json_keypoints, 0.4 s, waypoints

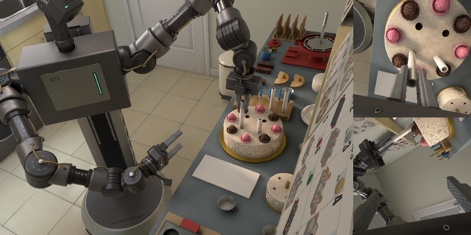R 364 320 961, -48 86 18, -36 0 -93, 110. L 338 573 1037, 0 0 -100, 65 76 0, 15. Base. Camera 1135 226 1758, -74 10 -66, 22 97 -10
{"right": {"points": [421.3, 216.8, 940.1, 387.4, 320.4, 1022.2, 341.0, 319.9, 900.7]}, "left": {"points": [337.9, 572.7, 1157.2, 349.3, 586.4, 1037.2, 326.4, 559.5, 1037.2]}, "base": [0.0, 0.0, 0.000]}

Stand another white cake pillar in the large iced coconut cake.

{"right": {"points": [420.8, 216.6, 940.5, 387.2, 320.4, 1022.4, 340.7, 319.8, 900.9]}, "left": {"points": [337.4, 573.4, 1097.5, 344.5, 581.1, 977.5, 331.2, 565.7, 977.4]}, "base": [0.0, 0.0, -0.001]}
